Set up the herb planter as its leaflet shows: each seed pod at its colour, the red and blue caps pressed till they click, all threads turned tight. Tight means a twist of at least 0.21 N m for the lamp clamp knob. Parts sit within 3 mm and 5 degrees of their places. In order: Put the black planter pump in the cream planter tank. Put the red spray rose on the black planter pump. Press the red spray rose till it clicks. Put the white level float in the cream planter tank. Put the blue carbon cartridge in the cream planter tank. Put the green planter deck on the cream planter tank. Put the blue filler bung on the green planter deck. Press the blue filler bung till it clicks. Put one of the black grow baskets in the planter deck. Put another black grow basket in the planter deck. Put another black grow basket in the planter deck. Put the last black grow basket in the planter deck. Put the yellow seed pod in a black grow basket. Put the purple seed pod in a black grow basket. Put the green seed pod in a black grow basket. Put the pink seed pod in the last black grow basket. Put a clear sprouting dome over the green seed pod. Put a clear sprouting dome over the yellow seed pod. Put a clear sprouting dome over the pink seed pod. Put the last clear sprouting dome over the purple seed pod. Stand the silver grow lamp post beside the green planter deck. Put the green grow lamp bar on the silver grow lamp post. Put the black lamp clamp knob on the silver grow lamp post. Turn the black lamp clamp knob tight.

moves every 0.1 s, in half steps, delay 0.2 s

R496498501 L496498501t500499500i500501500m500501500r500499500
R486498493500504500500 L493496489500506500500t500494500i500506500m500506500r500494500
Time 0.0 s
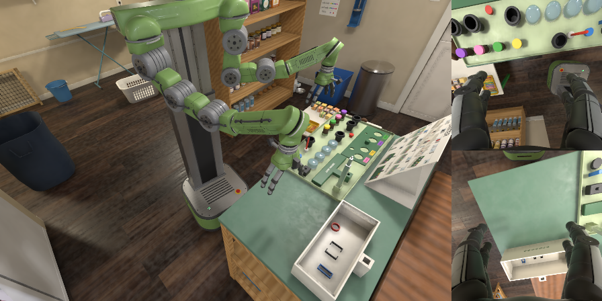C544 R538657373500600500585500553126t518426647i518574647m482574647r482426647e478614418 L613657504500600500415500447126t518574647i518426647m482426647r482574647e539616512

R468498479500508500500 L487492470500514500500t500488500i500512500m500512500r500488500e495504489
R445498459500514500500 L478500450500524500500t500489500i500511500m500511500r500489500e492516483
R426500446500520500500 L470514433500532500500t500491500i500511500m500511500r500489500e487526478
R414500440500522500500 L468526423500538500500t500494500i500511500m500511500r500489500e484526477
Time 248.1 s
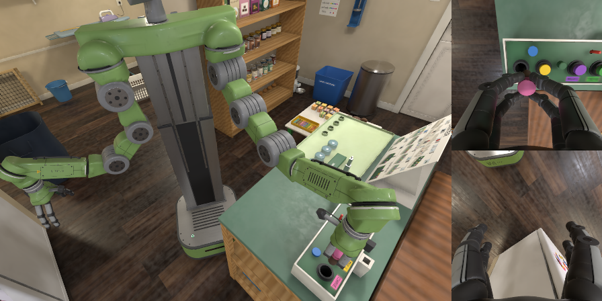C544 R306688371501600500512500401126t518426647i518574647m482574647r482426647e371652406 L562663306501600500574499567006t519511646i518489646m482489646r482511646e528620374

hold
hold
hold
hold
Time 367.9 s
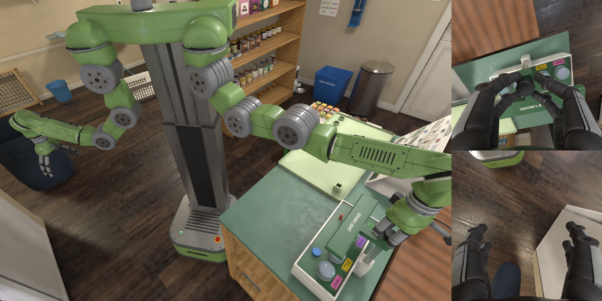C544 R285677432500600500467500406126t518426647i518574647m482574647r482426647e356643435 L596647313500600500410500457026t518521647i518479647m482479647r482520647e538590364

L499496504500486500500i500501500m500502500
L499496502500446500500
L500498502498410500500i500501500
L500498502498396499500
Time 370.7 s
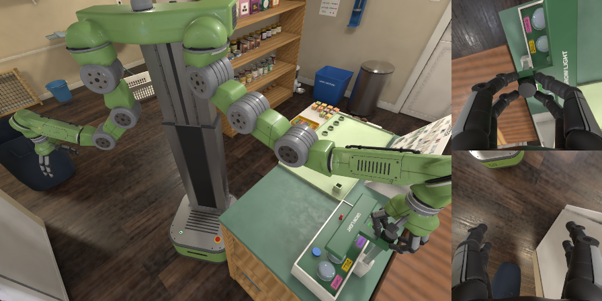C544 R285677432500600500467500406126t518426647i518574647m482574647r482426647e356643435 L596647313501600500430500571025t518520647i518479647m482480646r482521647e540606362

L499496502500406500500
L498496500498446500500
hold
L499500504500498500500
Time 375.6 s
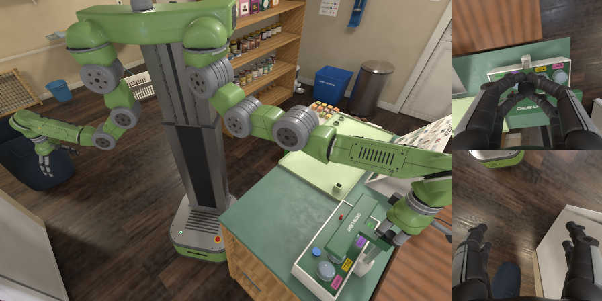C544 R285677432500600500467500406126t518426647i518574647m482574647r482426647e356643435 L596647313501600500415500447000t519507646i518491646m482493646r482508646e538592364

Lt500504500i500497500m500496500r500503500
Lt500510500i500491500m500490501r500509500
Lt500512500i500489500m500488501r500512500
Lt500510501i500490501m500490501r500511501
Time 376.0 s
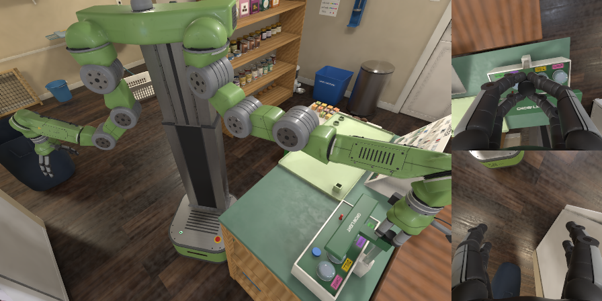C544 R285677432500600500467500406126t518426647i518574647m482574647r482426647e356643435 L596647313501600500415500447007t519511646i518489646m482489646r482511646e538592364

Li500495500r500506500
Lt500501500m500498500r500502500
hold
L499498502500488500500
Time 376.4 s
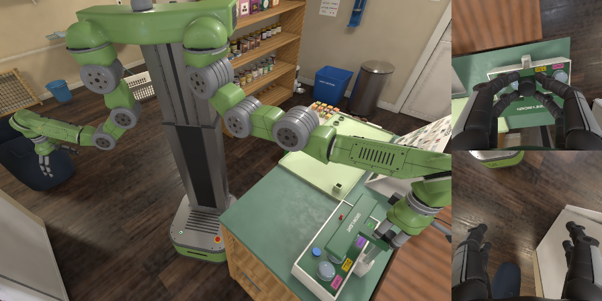C544 R285677432500600500467500406126t518426647i518574647m482574647r482426647e356643435 L596648313500600500415500447025t519521647i518480647m482480647r482521646e538592364

L499498502500448500500
L499498502500410500500
L499498502498396500500
L499498502498394500500
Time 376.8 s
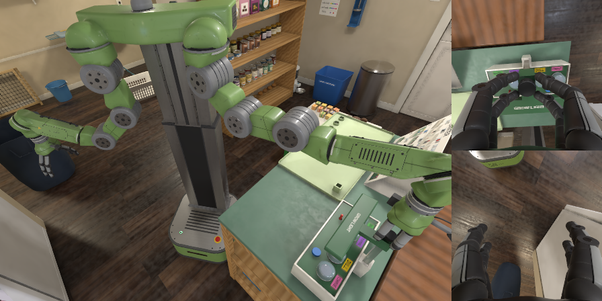C544 R285677432500600500467500406126t518426647i518574647m482574647r482426647e356643435 L596648313500600500440500420024t519520646i518480646m482480647r482521646e538594363

L499498502500394500500
L500498502500394500500
L500498502500396500500
L499498502500394500500
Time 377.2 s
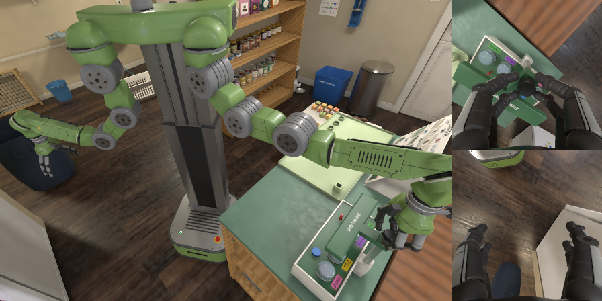C544 R285677432500600500467500406126t518426647i518574647m482574647r482426647e356643435 L596648313501600500505500400024t519520646i518480646m482480647r482521646e538598363

L499498502500394500500
L499498502498394500500
L499498502498394500500
L499498502500394500500
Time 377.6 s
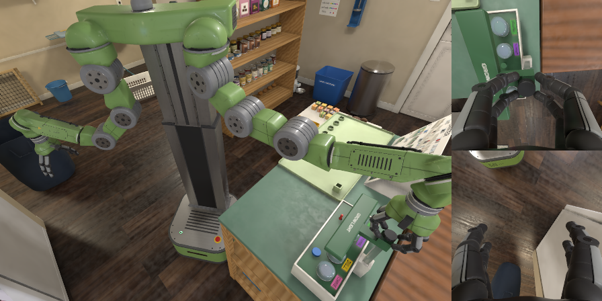C544 R285677432500600500467500406126t518426647i518574647m482574647r482426647e356643435 L596648313501600500575500434024t519520646i518480646m482480647r482521646e539601363

L499498502500394500500
L499498502500394500500
L499498502498394500500
L499498502498394500500
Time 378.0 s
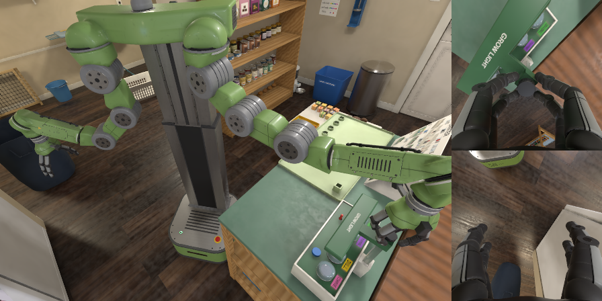C544 R285677432500600500467500406126t518426647i518574647m482574647r482426647e356643435 L596648313501600500600499508024t519520646i518480646m482480647r482521646e539603362

L499498504498394500500
L499496502500396500500
L499496502500396502500
L499498502498394500500
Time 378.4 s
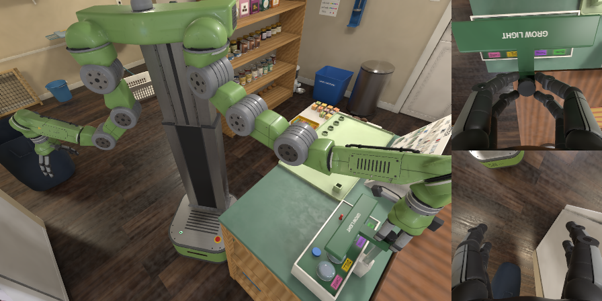C544 R285677432500600500467500406126t518426647i518574647m482574647r482426647e356643435 L596648313501600500564500577024t519520646i518480646m482480647r482521646e539605362

L500498502498394500500
L499500502498394500500
L499498502500394500500
L499498502500394500500
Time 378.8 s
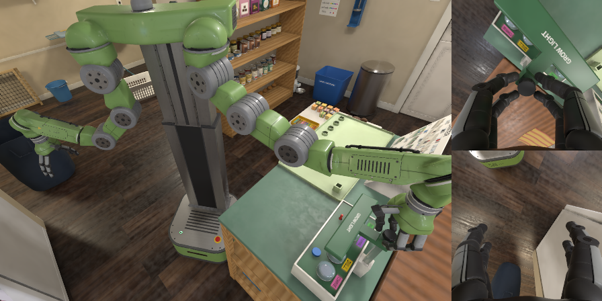C544 R285677432500600500467500406126t518426647i518574647m482574647r482426647e356643435 L596648313501600500480501598024t519520646i518480646m482480647r482521646e540606362

L499496502498394500500
L499498502498394500500
L499496502500394500500
L499498502500408500500
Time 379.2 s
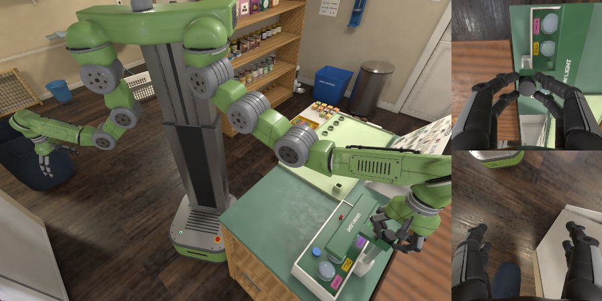C544 R285677432500600500467500406126t518426647i518574647m482574647r482426647e356643435 L596648313500600500421500562024t519520646i518480646m482480647r482521646e540606362

L499498502498448500500
L499498504500482500500
L499498504500498500500
hold
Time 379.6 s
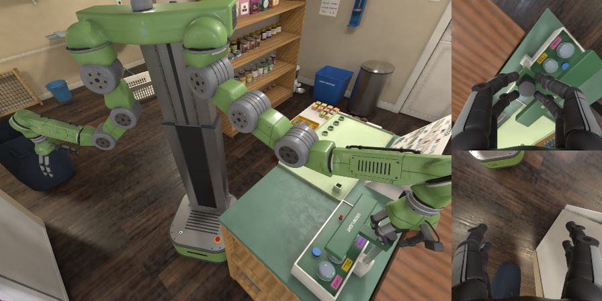C544 R285677432500600500467500406126t518426647i518574647m482574647r482426647e356643435 L596647313500600500401500513024t519520646i518480646m482480647r482521646e540606362

Lt500497500i500503500m500504500r500497500
Lt500496500i500505500m500505500r500496500
Lt500496500m500505500r500496500
Lt500496500i500505500m500505500r500496500
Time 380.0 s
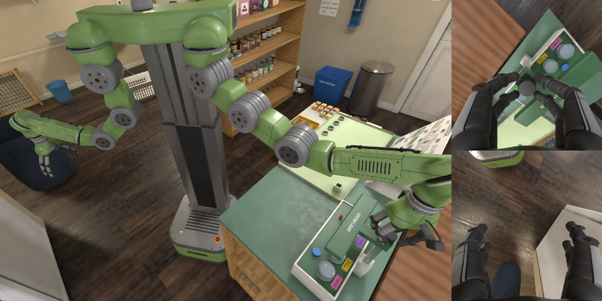C544 R285677432500600500467500406126t518426647i518574647m482574647r482426647e356643435 L596647313500600500401500513020t519518646i518482646m482482647r482519646e540606362

Lt500496500i500505500m500505500r500496500
Lt500496500i500505500m500505500r500496500
Lt500496500i500504500r500495500
Lt500499500i500502499m500502499r500498499
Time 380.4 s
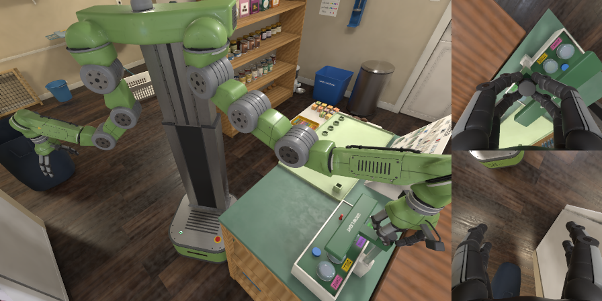C544 R285677432500600500467500406126t518426647i518574647m482574647r482426647e356643435 L596647313500600500401500513009t519513646i518487647m482488647r482514646e540606362

Lt500496498i500508497m500508497r500493497
Lt500495498i500509497m500509497r500492497
L499498502500504500500t500495498i500509497m500509497
L499498502500518500500t500495498i500508496m500508496r500493497
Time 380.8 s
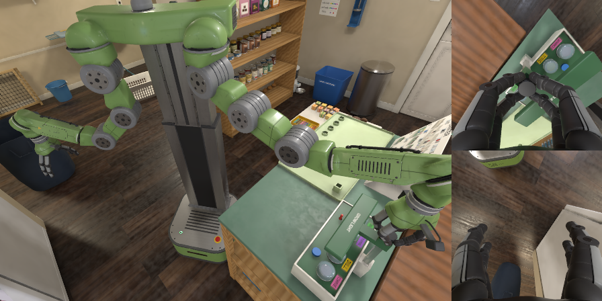C544 R285677432500600500467500406126t518426647i518574647m482574647r482426647e356643435 L596648313500600500401500513002t519510645i518492646m482493645r482509645e540606362

L499498502500540498500t499494498i500509496m500509496r500491497
L499498502500570498500
L499498502500594500500
L499498502500602500500t500494497i500509496
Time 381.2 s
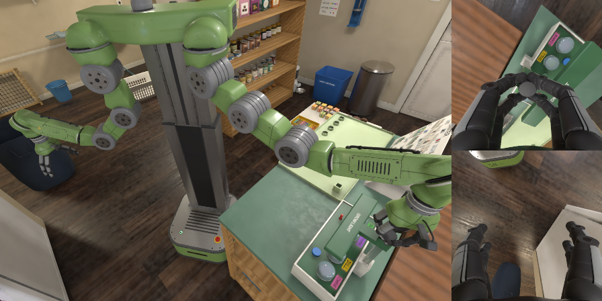C544 R285677432500600500467500406126t518426647i518574647m482574647r482426647e356643435 L596648313501600500409501542000t519508645i518493645m482495645r482508645e540606362

L499498502500604500500t500495498m500507497
L499498502500604500500i500508497m500506497r500493497
L499498502500604500500t499497499i500507498m500505498r500495498
L499498502502604500500t499498499i500505498m500503498r500496498
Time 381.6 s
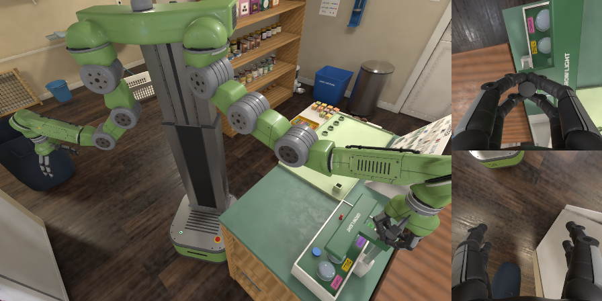C544 R285677432500600500467500406126t518426647i518574647m482574647r482426647e356643435 L596648313500600499474501597000t519507645i518493645m482495645r482507645e540606362

L499498504501602498500i500504498m500502499r500497499
L499498502500602500500t499499500i500503499m500501500r500498500
L499498502500604500500
L499498502500604500500m500502499r500497499
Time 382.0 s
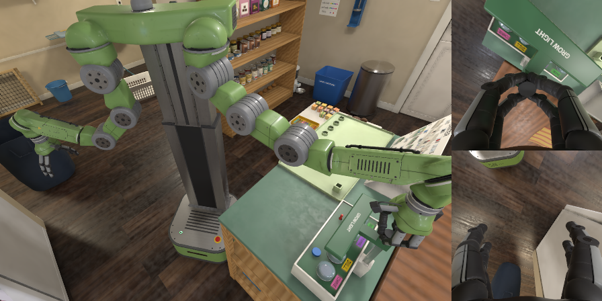C544 R285677432500600500467500406126t518426647i518574647m482574647r482426647e356643435 L596648313500600500549500587000t519508646i518492646m482494645r482508646e539605362

L499498502500602500500i500503499m500501499r500498499
L499498502500604500500t500499500i500502500m500500499r500499500
L499498502500604498500i500501500m500499500
Re500498500 L499498502500604498500t499500500r500501500e498500500
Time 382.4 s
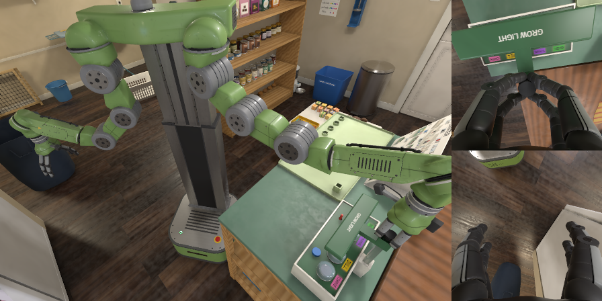C544 R285677432500600500467500406126t518426647i518574647m482574647r482426647e356643435 L596648313500600499596500527000t519508646i518492646m482493645r482508646e539603362

L499498502502604500500t499501500i500501500m500499501
L499498502502602500500
L499498502500604500500i500500499
L499498502500604500500
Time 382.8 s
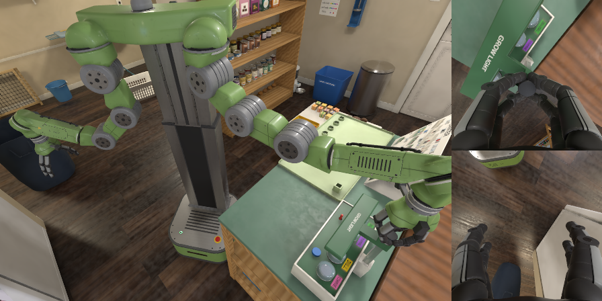C544 R285677432500600500467500406126t518426647i518574647m482574647r482426647e356642435 L596648313500600500588500452001t519509646i518491647m482493646r482509646e539601363

L499498502500604498500
L499498502500602498500i500501500
L499498502500602500500t500499500i500503500m500501500r500498500
L499498502500604500500i500503499m500502499r500497499
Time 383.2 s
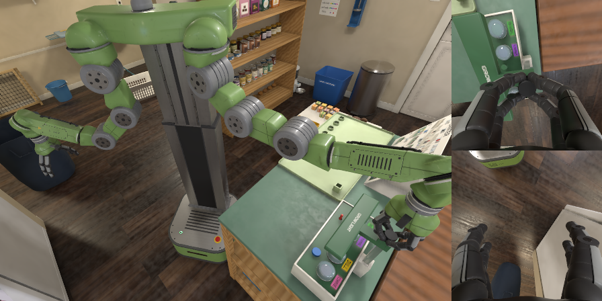C544 R285677432500600500467500406126t518426647i518574647m482574647r482426647e356642435 L596648313501600500537499407001t519509646i518491646m482493646r482509646e538599363

L500498502500604500500m500501499r500498499
L499498502500602500500i500501500r500499500e498490500
L499498502500602498500t499500500i500501500m500499500
L499498502500604498500i500501500
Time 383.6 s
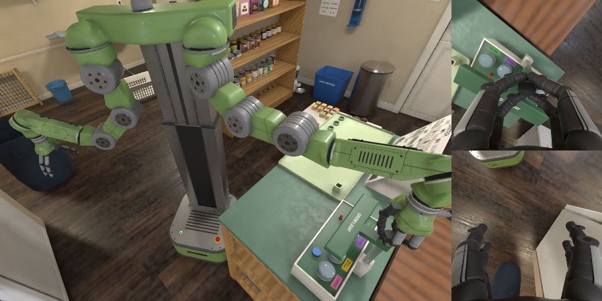C544 R285677432500600500467500406126t518426647i518574647m482574647r482426647e356642435 L596648313500600500462500408001t519508646i518491646m482493645r482509646e538596363

L499498502500592500500t499501500i500501500r500500501
L499498504500552500500
Lm500499501r500501500
hold
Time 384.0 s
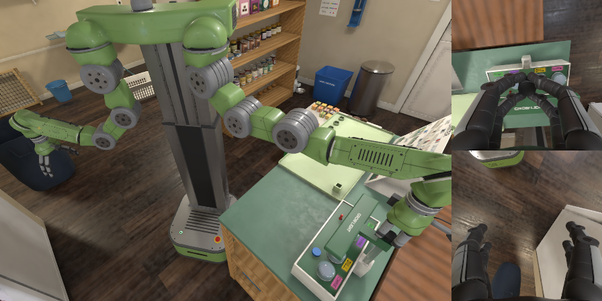C544 R285677432500600500467500406126t518426647i518574647m482574647r482426647e356642435 L596648313501600499415500447001t519509646i518491646m482493645r482509647e538594364

hold
Lt500501500i500499500m500499500
Lt500504500i500496500m500495500r500504500
Lt500509501i500491501m500490501r500508501
Lt499511501i500489501m500488501r500511501
Li500490500
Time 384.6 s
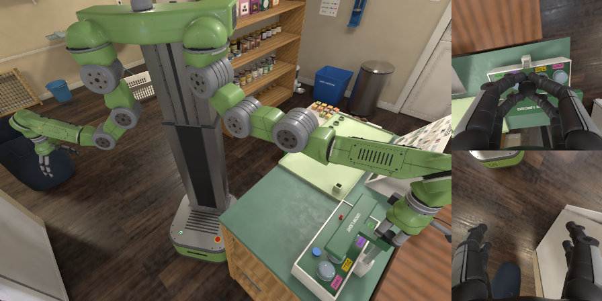C544 R285677432500600500467500406126t518426647i518574647m482574647r482426647e356642435 L596648313501600499415500447005t519511646i518490646m482490646r482511646e538594364

Li500492500
Lt500501500i500496500
Li500499500
L500498502500488500500i500501500
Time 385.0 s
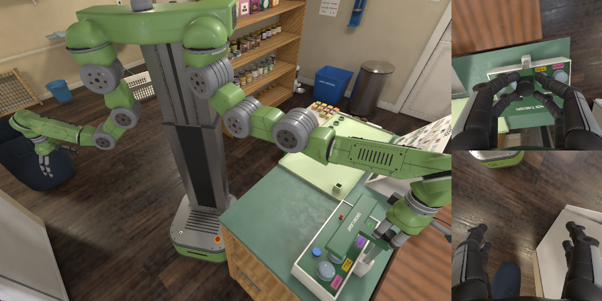C544 R285677432500600500467500406126t518426647i518574647m482574647r482426647e356642435 L596648313501600499415500447026t518521647i518478647m482480647r482520647e538594364

L499498502500448500500
L499496502500410500500
L499498502500396500500
L500498502498394500500
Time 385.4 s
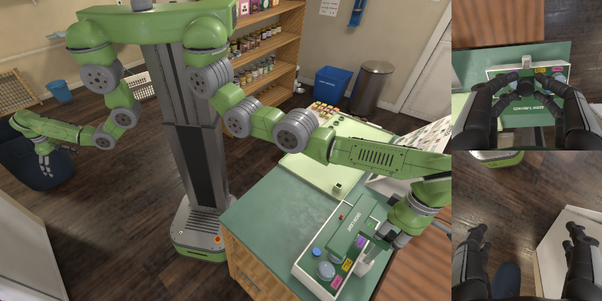C544 R285677432500600500467500406126t518426647i518574647m482574647r482426647e356642435 L596648313501600500432500427026t518521647i518479647m482480647r482521647e538595364

L499498502498394500500
L499498502500394500500
L499498502500394500500
L499498502500394500500
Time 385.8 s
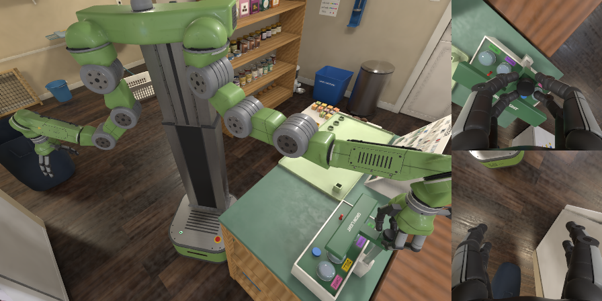C544 R285677432500600500467500406126t518426647i518574647m482574647r482426647e356642435 L596648313501600500515500401025t518521647i518479647m482480647r482521647e538599363

L499498502498394500500
L499498502498394500500
L499498502500394500500
L499498502500394500500
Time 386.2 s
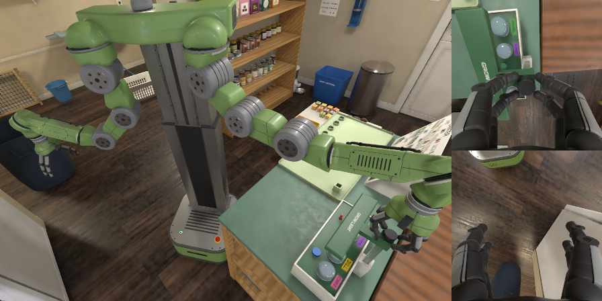C544 R285677432500600500467500406126t518426647i518574647m482574647r482426647e356642435 L596648313501600499582499442025t518521647i518479647m482480647r482521647e539602363

L499498502498394500500
L499498502498394500500
L500496502500394502500
L499498502500394502500
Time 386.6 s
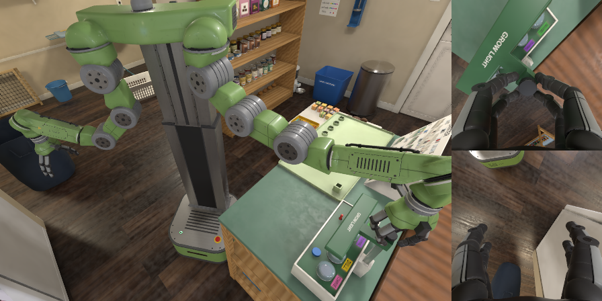C544 R285677432500600500467500406126t518426647i518574647m482574647r482426647e356642435 L596648313501600499600499509025t518521647i518479647m482480647r482521647e539604363

L499498502498394500500
L499498502498394500500
L499498502500394500500
L499498502500394500500
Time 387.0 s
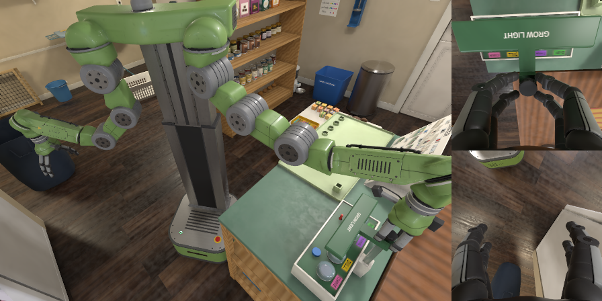C544 R285677432500600500467500406126t518426647i518574647m482574647r482426647e356642435 L596648313500600499563500578025t518521647i518479647m482480647r482521647e539605362

L499498502498394500500
L499498502498394500500
L499498502500394500500
L499496502500394500500
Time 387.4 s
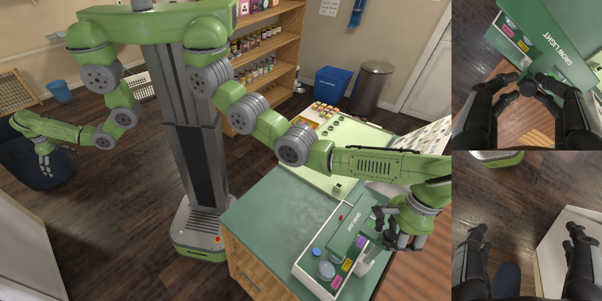C544 R285677432500600500467500406126t518426647i518574647m482574647r482426647e356642435 L596648313501600499488501599025t518521647i518479647m482480647r482521647e540606362

L499498502498394500500
L499498504498394500500
L501498504500394500500
L500498502500406500500
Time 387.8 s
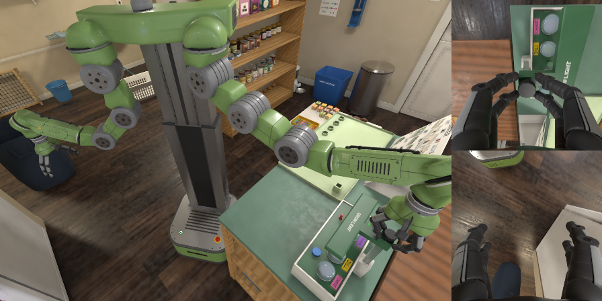C544 R285677432500600500467500406126t518426647i518574647m482574647r482426647e356642435 L596648313500600500415501552025t518521647i518479647m482479647r482521647e540607362

L499498502498446500500
hold
hold
Lt500498500i500501500m500502500r500498500
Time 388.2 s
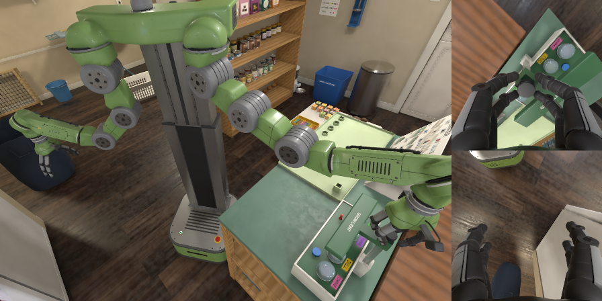C544 R285677432500600500467500406126t518426647i518574647m482574647r482426647e356642435 L596648313500600499401500511025t518521647i518479647m482479647r482521647e540607362

Lt500494500i500505500m500506500r500494500
hold
Lt500494500i500505500m500506500r500494500
Lt500494500i500505500m500506500r500494500
Li500505500
